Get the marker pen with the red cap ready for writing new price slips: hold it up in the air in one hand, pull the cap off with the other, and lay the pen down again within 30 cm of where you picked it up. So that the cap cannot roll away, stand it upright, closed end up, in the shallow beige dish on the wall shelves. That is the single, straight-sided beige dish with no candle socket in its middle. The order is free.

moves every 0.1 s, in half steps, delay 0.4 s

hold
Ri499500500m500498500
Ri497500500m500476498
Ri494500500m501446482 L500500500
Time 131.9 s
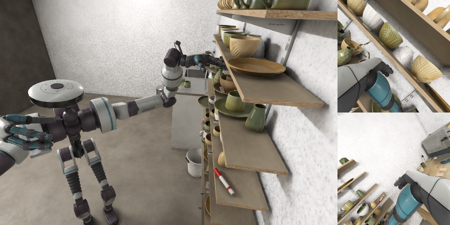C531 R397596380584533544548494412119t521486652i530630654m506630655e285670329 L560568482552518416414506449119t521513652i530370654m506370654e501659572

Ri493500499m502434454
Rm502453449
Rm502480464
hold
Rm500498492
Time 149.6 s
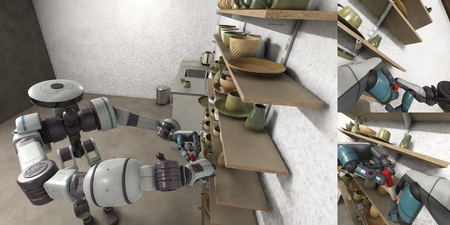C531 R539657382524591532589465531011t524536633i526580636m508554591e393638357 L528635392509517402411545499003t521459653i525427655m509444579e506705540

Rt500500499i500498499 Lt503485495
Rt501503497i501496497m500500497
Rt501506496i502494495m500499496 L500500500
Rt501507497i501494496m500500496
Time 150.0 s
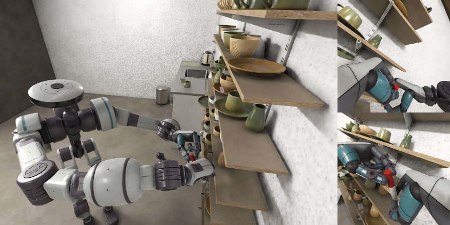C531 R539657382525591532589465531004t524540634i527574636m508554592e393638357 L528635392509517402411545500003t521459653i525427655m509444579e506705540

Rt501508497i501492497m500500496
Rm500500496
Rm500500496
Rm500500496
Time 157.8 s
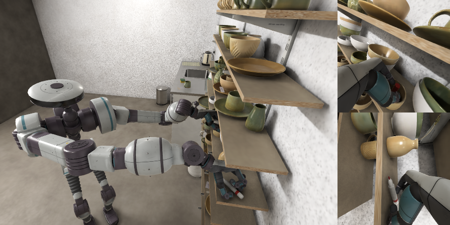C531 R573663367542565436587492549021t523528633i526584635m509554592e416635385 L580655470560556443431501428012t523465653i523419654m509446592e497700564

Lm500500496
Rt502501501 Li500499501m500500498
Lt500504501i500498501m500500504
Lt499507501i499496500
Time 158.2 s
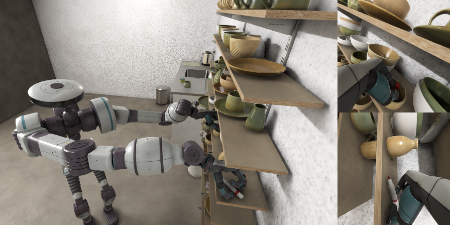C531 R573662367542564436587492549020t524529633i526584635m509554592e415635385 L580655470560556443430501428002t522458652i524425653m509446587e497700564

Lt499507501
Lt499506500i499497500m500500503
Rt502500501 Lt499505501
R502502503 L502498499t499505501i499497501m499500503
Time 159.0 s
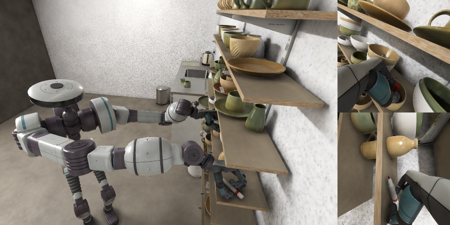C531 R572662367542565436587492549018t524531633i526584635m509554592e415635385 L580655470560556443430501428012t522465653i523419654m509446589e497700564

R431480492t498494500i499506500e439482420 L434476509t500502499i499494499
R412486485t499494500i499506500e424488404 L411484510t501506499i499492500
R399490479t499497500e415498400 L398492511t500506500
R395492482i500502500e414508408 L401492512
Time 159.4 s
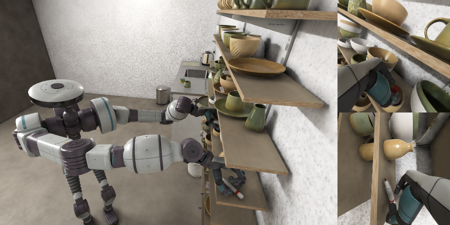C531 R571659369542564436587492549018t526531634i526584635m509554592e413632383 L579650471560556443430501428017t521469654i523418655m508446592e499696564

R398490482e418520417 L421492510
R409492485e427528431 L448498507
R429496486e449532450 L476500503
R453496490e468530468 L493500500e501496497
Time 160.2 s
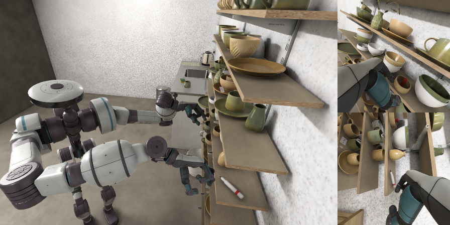C531 R536653363543564436587491549027t524525634i525591635m509554592e384635350 L550645475560555443430501428026t521475653i522410654m508446593e498700564

hold
hold
R500500500
hold
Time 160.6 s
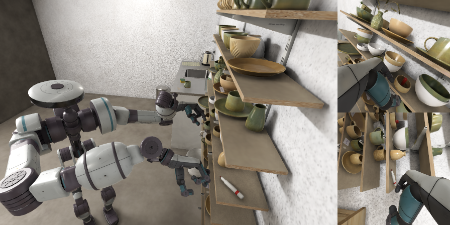C531 R533653363542564436587491549027t524525634i525591635m509554592e382638348 L550645475560556443430501428026t521475653i522410654m508446593e498699564

hold
hold
hold
hold
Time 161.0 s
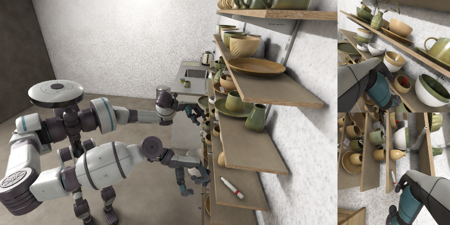C531 R533653363542564436587492549027t524525634i525591635m509554592e382638348 L550645475560556443430501428026t521475653i522410654m508446593e498699564

hold
hold
hold
hold
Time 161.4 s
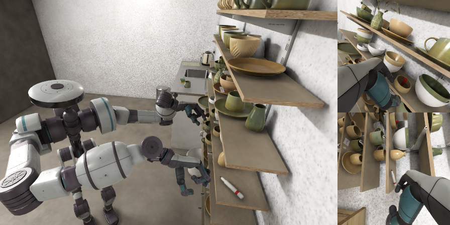C531 R533653363542564436587492549027t524525634i525591635m509554592e382638348 L550645475560556443430501428026t521475653i522410654m508446593e498699564

done
